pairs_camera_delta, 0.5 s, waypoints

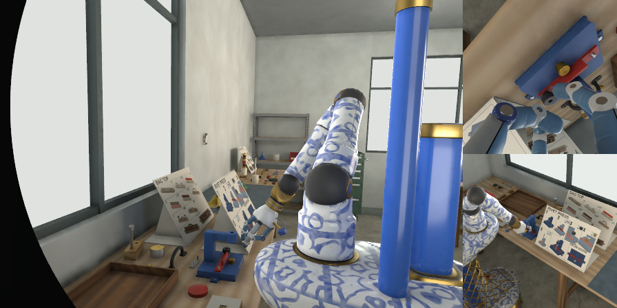R 60 311 1035, -55 83 11, -83 -53 -16, 32, tips 0 17 119, 23 13 147, -24 14 147. Base. Camera 485, 2 -100 -9

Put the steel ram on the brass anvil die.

position x=-7 y=-64 z=+37 rotation rx=+6.2 ry=+15.5 rz=-8.4 grip=-1 thumb thumb_x=+0 thumb_y=+0 thumb_z=+1 index index_x=+0 index_y=+1 index_z=-1 middle middle_x=+1 middle_y=-1 middle_z=+0 | base forward=+0 left=+0 turn_left=+0.0
